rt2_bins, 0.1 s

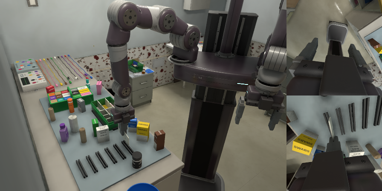R 306 -390 104, 0 0 -100, 70 -71 0, 2. L 336 100 298, 0 0 -100, 0 -100 0, 94. Base. Camera 977 -102 718, -83 -24 -50, -29 96 2

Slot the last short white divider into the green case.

0 115 116 134 129 128 108 248 128 128 128 128 128 128 0 128 128 128
